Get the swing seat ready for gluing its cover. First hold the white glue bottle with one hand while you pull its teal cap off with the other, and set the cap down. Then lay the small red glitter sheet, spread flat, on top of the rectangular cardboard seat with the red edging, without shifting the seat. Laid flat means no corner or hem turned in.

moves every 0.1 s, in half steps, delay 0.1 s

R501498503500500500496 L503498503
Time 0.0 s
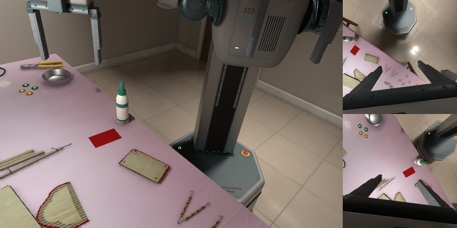C536 R440574405500600500600500495128e424511489 L562548374500600500600500496128e645494389

R505500504 L491506509496506505500
R512504508500500500490 L474520519491516509495
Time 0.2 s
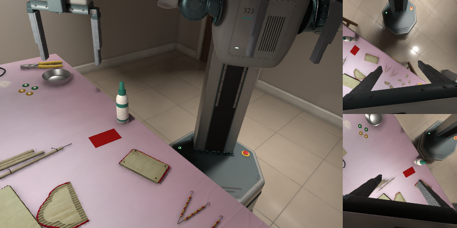C536 R440574405500600500600500495128e424511489 L562548374500600500600500496128e645494389

R518510513 L447540535481530518500
R526514516500500500480 L421560550473542525496
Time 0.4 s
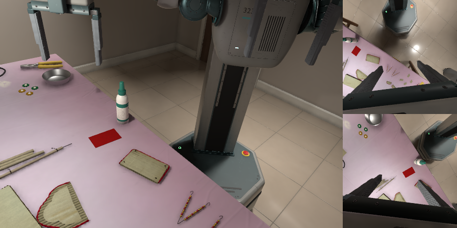C536 R441574405500600500600500495128e424511489 L560550375498600498600502491123e645494389

R530518520 L401572565467554534500
R536522523500500500469 L389580573464560536496
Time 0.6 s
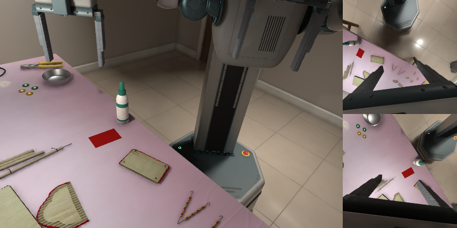C536 R442576406500600500600500495111e424512489 L554555379490599491598508480119e645496388

R541526525 L382582577462564540500e476550476
R547530528500500500486 L381582580462566540497
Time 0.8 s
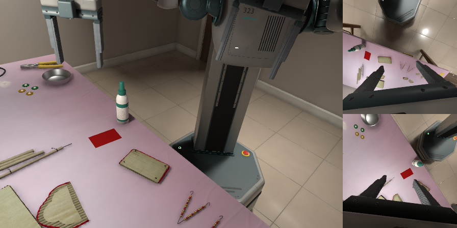C536 R445577408500600500600500495096e424513490 L545561384479596484592514463115e644499386

R550530531 L379582584462566540500
R551530532500500500494 L378580586462566540496
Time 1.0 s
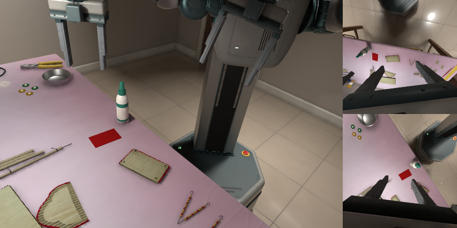C536 R449580410500600500600500495082e423514491 L535568390466591479582518446112e642503385

R553530533 L379580588462566540500
R553528533500500500493 L378580590461566542496
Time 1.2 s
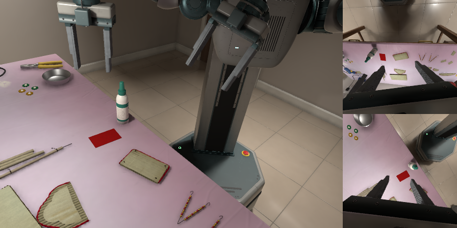C536 R452583412500600500600500495076e423515492 L526575396453585477569520430108e638508383

R553526533 L381580589461566542500
R551522532500500500494 L384578588461566542497
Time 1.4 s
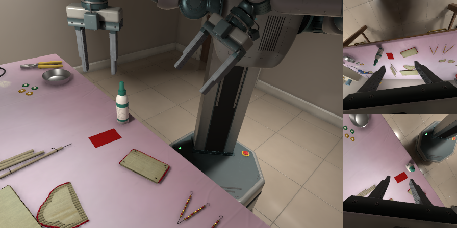C536 R457585414500600500600500495069e423516492 L516581403440577478554518418104e633515380

R550520531 L390576584462564540500
R549514528500500500494 L396576581462564540496
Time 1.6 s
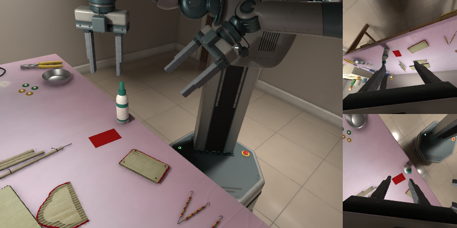C536 R460587417499600500600500495063e423516493 L507587409429568482536514408101e628525378

R543512526 L405576569467554535500
R540508524501500498496 L415578554475540526495
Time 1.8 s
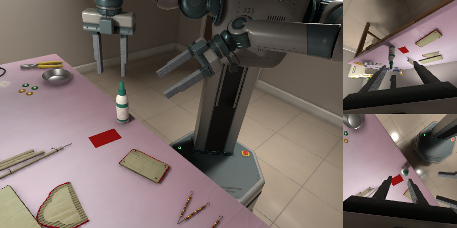C536 R464588419499600500600501495057e423516493 L498593416420558489519508402097e624537377

R532510521 L423582540484524517500e449628516
R526512516501500498497 L429586527e451624522
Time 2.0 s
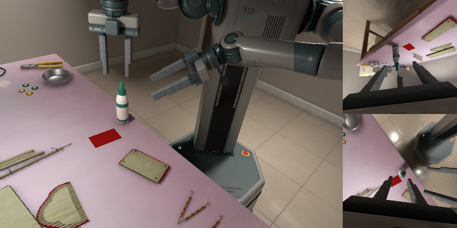C536 R467589421499600500600501495053e423515493 L492599420415552495507502400092e620548378

R518514513 L440582517e457624527
R512514508 L452568509e468610527
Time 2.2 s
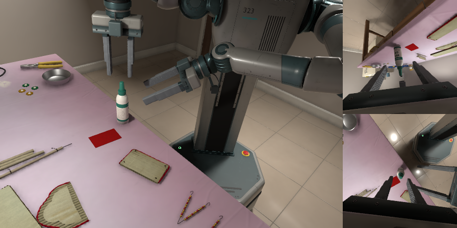C536 R469590422500600500600500495050e423516493 L486606422414550496504500400092e616557379

R507510503 L471548502e484584521
L486526502500500500497e492550514
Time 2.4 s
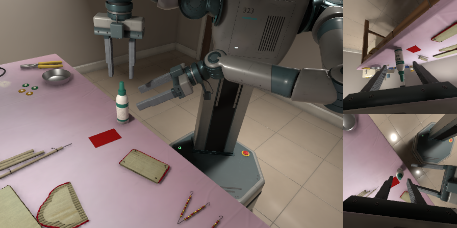C536 R469592422500600500600500495050e423516492 L482612423413550497504500400092e613566381

hold
L499502502
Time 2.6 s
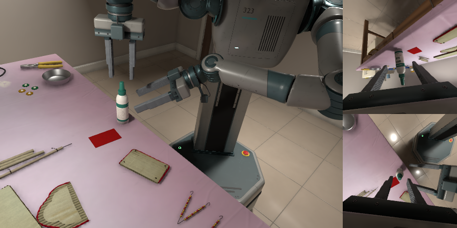C536 R470592422500600500600500495050e423517492 L481614423413550497504500400089e613571383

hold
R501498503
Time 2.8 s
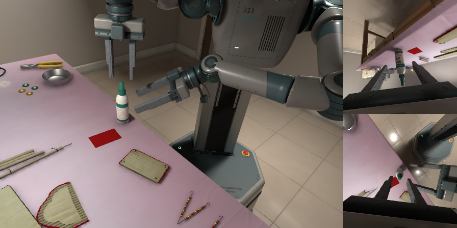C536 R470592422500600500600500495050e422517492 L481614423413550497504500400089e613572383

hold
hold
hold
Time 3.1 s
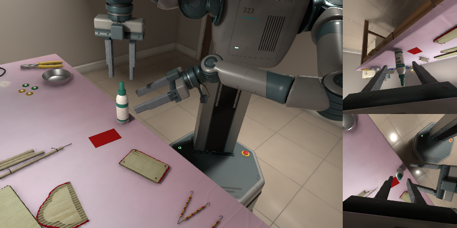C536 R470592422500600500600500495050e422517492 L481614423413550497504500400089e612572383

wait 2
R503496503 L504496502
R505496504
hold
L503496503
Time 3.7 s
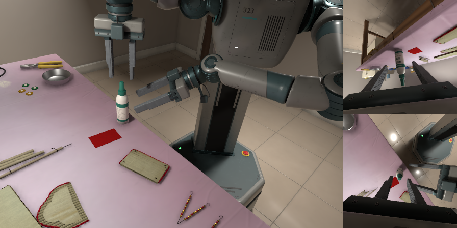C536 R470592422500600500600500495050e423517492 L481614423413550497504500400089e613572383

hold
hold
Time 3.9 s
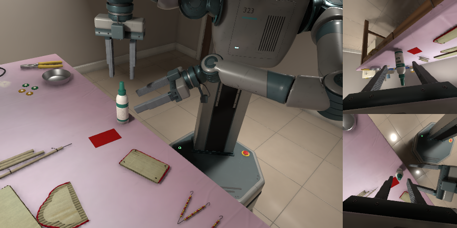C536 R470592422500600500600500495050e423516492 L481614423413550497504500400089e613572383

hold
R502508501500500500497 L482510501500500500492
R500518500499500502492 L461522500500500500479
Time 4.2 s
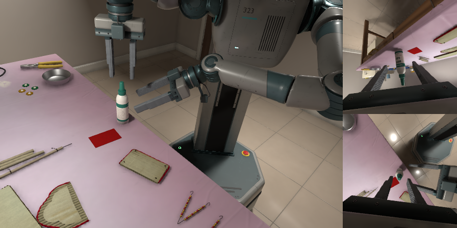C536 R470592422500600500600500495050e423516492 L481614423413550497504500400089e613572383

R500526500 L439534499e451530526
R498530499 L431538498500500500493e450552534
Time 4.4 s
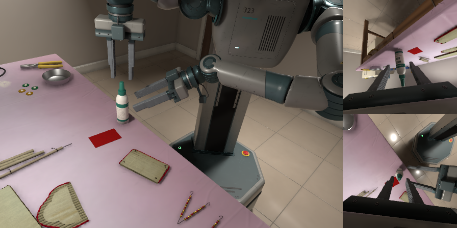C536 R470593422500600500600500495042e422517492 L479615423414550497504500400068e611573384

R501526498498498499500 L437534498
R503522499498498499496 L450526499
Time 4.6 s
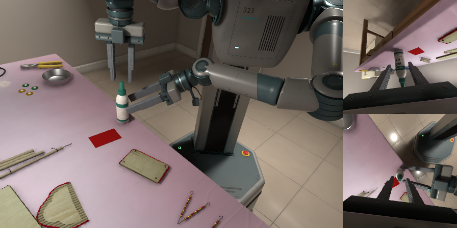C536 R470596422500600500600500495042e422518491 L473618422414550497504500400061e607576386

R503516499 L461520498
R502514501 L470516500499498502493
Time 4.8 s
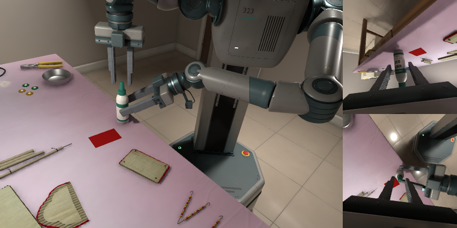C536 R469598422500600500600500496038e422520491 L468621422414550497504500400061e603579388

R502512501 L473514501
R502512501500500500496 L478512501499498502492
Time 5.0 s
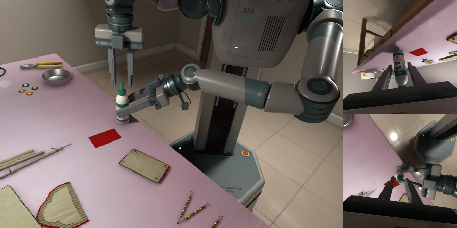C536 R470599422500600500600500496038e421520491 L466622422414550497504500400054e601580390

R502512501 L484508502
R502512501500500500488 L493504501500500500460
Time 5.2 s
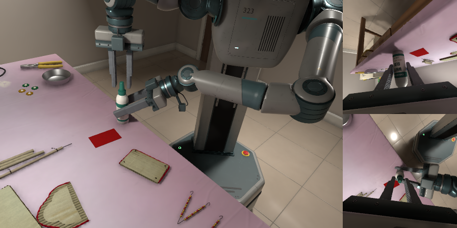C536 R469600422500600499600500496034e421521491 L463624422413550496504500400046e600582391

L497500501500500500460
R502502501500500500478 L500500500500500500490
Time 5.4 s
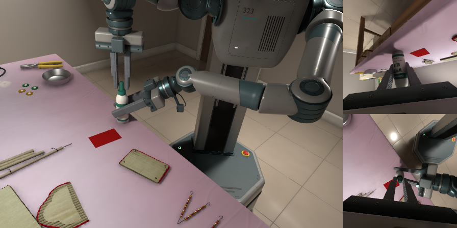C536 R469601422500600500600500496022e421522490 L462624422413550496504500400038e599582392

L500500500500500500490
L500500500500500500490
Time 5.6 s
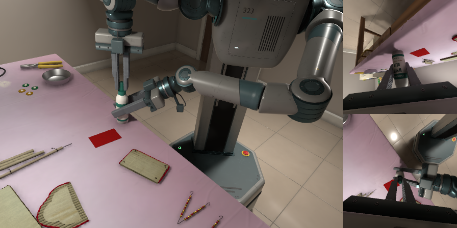C536 R469602422500600500600500496015e421522490 L462624422413550496504500400038e599582392

hold
hold
hold
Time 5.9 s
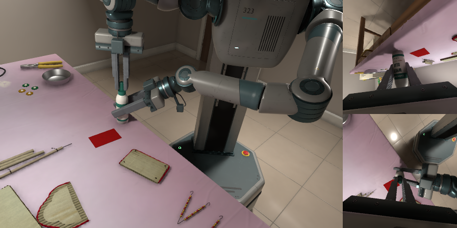C536 R469602422500600500600500496015e421522490 L462624422413550496504500400038e599582392

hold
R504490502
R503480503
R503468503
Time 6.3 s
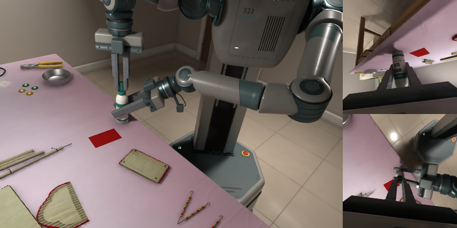C536 R469602422500600500600500496015e421522490 L462624422413549496504500400038e599582392

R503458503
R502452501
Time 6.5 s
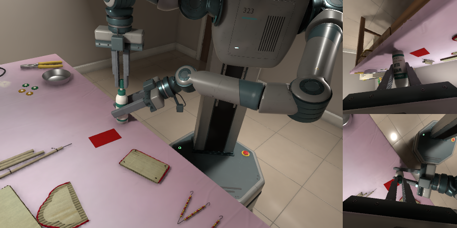C536 R470599422500600500600500496015e421521491 L462624422413550496504500400038e599582392

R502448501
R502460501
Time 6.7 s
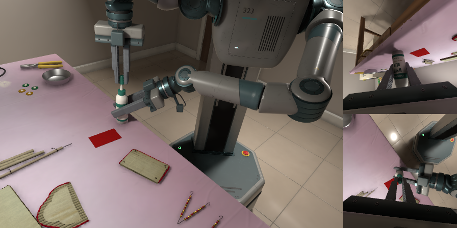C536 R469595422500600500600500496016e422519491 L462624422413550496504500400038e599582392

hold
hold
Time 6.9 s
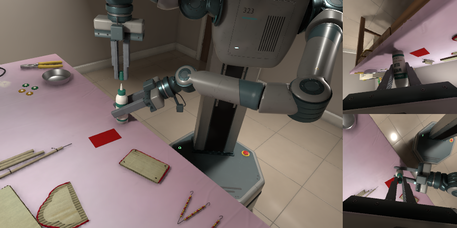C536 R469592422500600500600500496016e422517492 L462624422413550496504500400038e599582392

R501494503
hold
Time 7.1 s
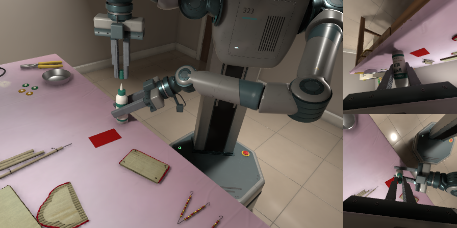C536 R470592422500600500600500496016e423516492 L462624422413550496504500400038e599582392

hold
R473500497 L502500501498498499512
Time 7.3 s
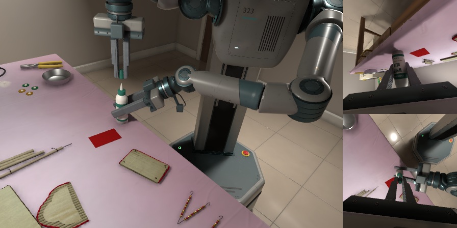C536 R469592422500600500600500496016e423516492 L462624422413550496504500400038e599582392

R438504492 L502500501500498500537
R395508486
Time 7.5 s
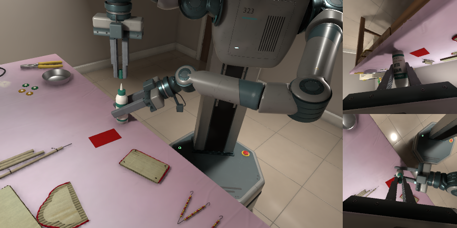C536 R468592421500600500600500496015e423516493 L462624422413550496505500400038e598582392

R365514483499498502500 L505498502500500500539
R363542483499492502500 L524486504
